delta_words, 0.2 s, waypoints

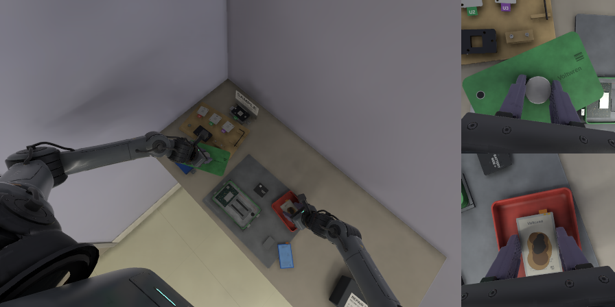R 262 956 108, -24 91 34, 81 -1 58, 54. L -107 861 322, 32 91 25, 61 1 -79, 37. Base. Camera 984, 0 93 36, 100 0 0

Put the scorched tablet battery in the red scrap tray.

R right 0 open 15 L right 0 close 10 B500500500
